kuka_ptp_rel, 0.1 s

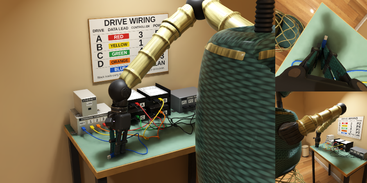R joints 115 5 54 113 -71 -44 -13, 538 174 22, -7 13 -99, 97 25 -4, 10. Torso joints 595. Base. Camera -493 692 619, 82 -49 -30, -52 -85 -3

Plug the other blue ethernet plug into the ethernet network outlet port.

PTP_REL {A1 1.00, A2 0.33, A3 0.38, A4 0.38, A5 1.35, A6 -0.16, A7 1.84}
GRIP(5.9)
